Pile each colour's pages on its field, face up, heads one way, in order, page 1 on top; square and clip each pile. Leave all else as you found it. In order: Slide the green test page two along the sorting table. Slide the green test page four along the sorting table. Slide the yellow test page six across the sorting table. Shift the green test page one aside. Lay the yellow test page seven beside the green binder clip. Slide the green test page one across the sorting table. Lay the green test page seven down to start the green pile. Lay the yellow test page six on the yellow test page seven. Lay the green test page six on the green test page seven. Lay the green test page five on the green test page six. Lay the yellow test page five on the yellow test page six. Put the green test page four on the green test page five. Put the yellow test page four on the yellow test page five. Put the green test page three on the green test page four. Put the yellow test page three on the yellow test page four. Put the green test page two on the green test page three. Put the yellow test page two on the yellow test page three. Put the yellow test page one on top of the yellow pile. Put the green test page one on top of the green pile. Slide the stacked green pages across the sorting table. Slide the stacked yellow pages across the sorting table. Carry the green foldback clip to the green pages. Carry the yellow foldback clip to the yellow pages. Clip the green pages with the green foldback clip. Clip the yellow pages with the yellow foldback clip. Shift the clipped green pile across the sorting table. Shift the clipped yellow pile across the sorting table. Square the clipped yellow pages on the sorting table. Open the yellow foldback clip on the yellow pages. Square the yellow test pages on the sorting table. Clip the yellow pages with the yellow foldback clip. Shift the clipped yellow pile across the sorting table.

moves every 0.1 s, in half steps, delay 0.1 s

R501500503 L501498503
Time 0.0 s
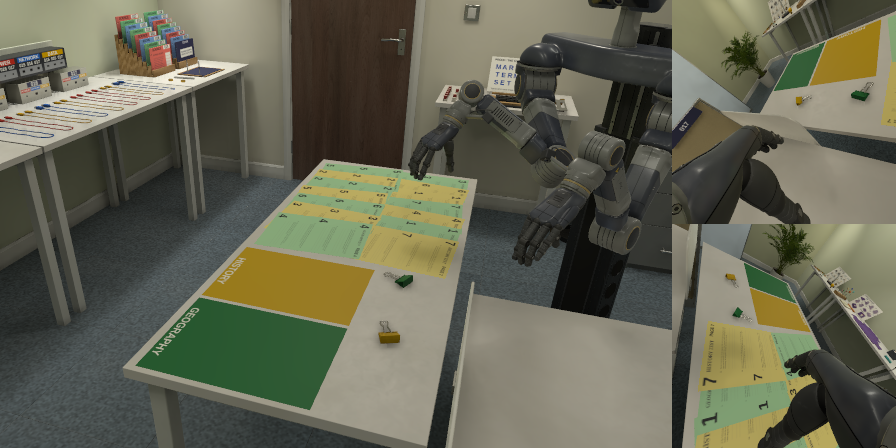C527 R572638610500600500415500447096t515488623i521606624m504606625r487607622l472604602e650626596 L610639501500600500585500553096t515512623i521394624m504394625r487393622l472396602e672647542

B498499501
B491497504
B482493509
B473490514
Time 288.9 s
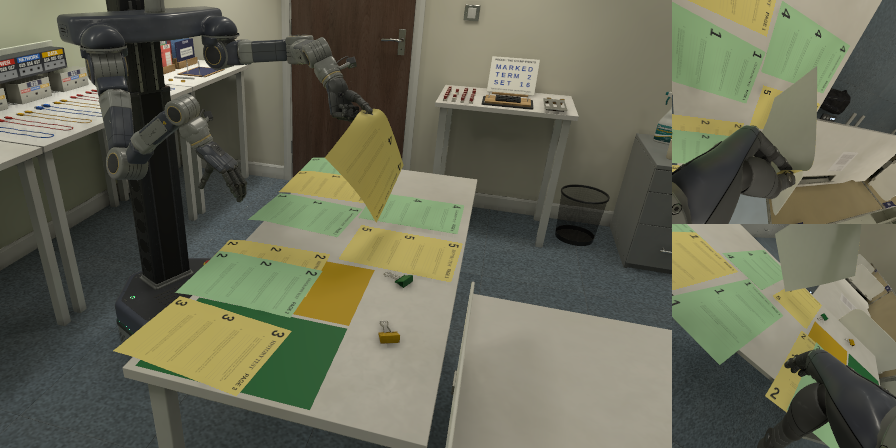C527 R425649590487599503597514480096t515488623i521606624m504606625r488607622l472604602e350642617 L523597603567509426506400493000t515463626i517450625m506455563r490457556l478458551e470573710

B535492500
B540491501
B544491501
B547490500
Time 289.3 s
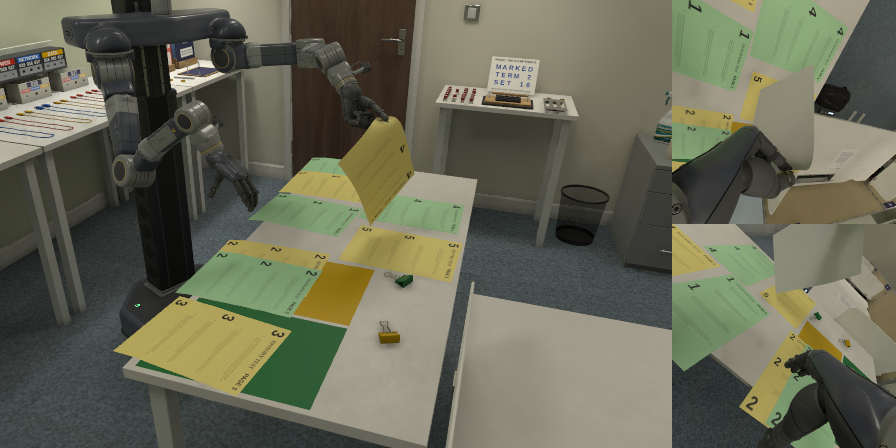C527 R435649576487599503597514481096t515488623i521606624m504606625r488607622l472604602e360642604 L533597589567509426506400493000t515463626i517450625m506455563r490457556l478458551e478573698

B550489500
B552488501
B553489501
B552489500
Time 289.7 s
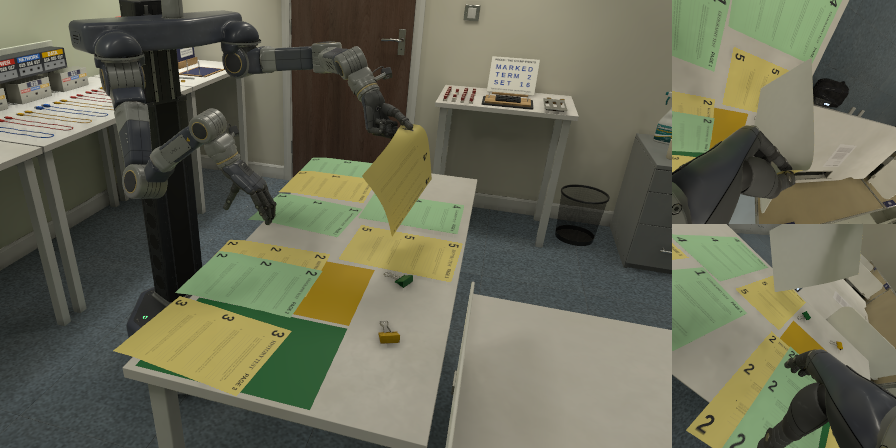C527 R449649557486599503597514481096t515488623i521606624m504606625r488607622l472604602e373642586 L547597571567509426506400493000t515463626i517450625m506455563r490457556l478458551e492573680

B550489500
B547489500
B543491500
B538492500
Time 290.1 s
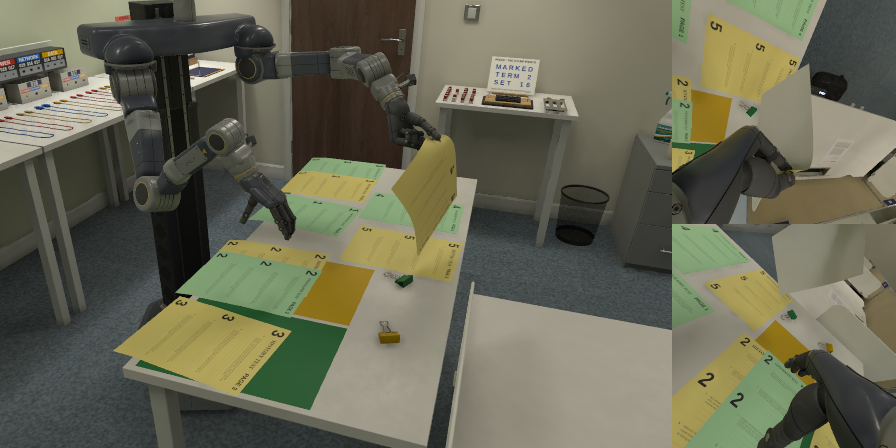C527 R462649539486599503597514481096t515488623i521606624m504606625r488607622l472604602e387642567 L560597553567509426506400493000t515463626i517450625m506455563r490457556l478458551e506573662

B532493500
B526494501
B519496501
B512497500
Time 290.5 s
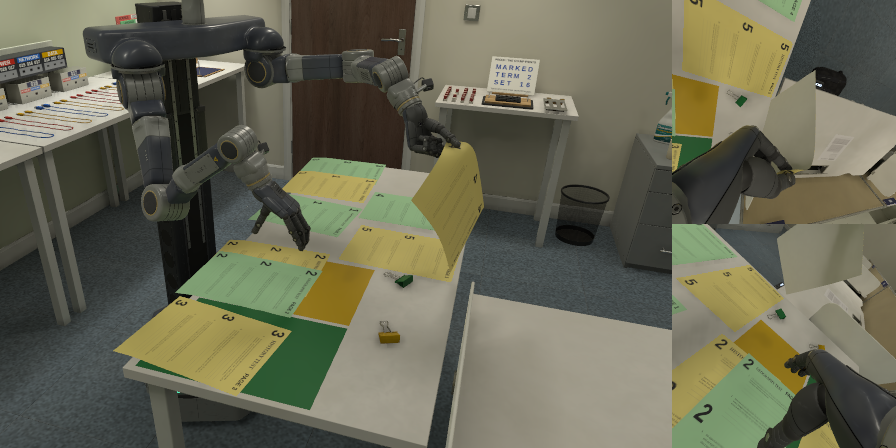C527 R471650528486599503597514481096t515488623i521606624m504606625r488607622l472604602e396642555 L569597542567509427506400493000t515463626i517450625m506455563r490457556l478458551e515573650

hold
hold
hold
hold
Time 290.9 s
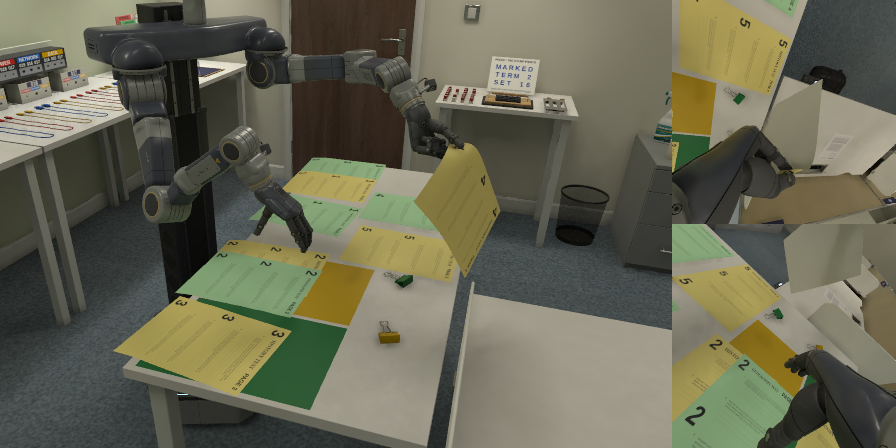C527 R471649526487599503597514481096t515488623i521606624m504606625r488607622l472604602e397642553 L569597540567509426506400493000t515463626i517450625m506455563r490457556l478458551e516573647

hold
hold
hold
hold
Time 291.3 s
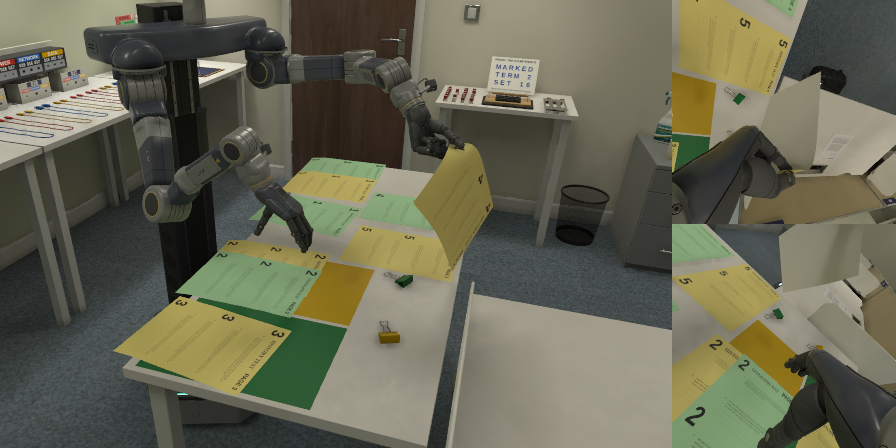C527 R472650526486599503597514481096t515488623i521606624m504606625r488607622l472604602e398642553 L570597540567509427506400493000t515463626i517450625m506455563r490457556l478458551e516573647

hold
hold
hold
L496502505
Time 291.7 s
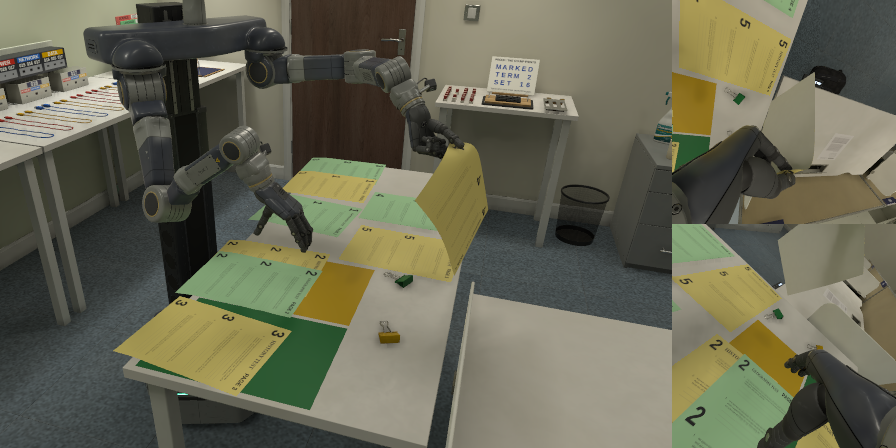C527 R472649526487599503597514481096t515488623i521606624m504606625r488607622l472604602e398642553 L570597540567509426506400493000t515463626i517450625m506455563r490457556l478458551e516573647

L485516524
L473530545
L468538553
L465542554
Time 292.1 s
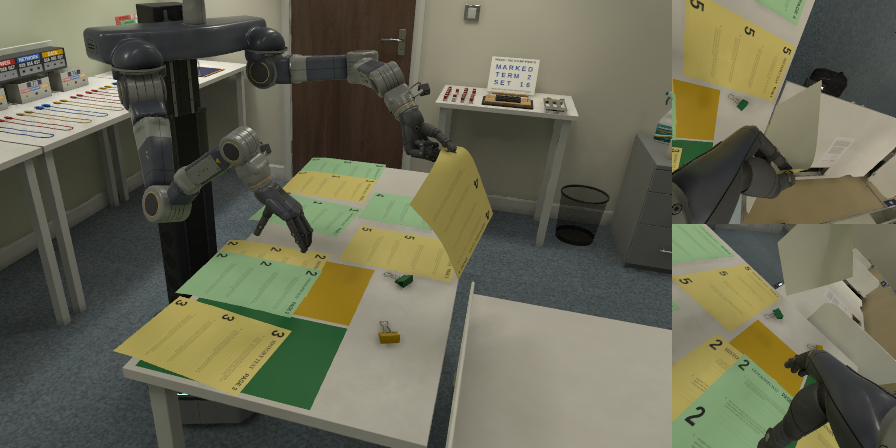C527 R472649526487599503597514481096t515488623i521606624m504606625r488607622l472604602e398642553 L566602546567509427506400493000t515463626i517450625m506455563r490457556l478458551e518575653

L463548554501498503500e510512552
L461554555505498504500
L456556555507500505500
L455556557505500504500
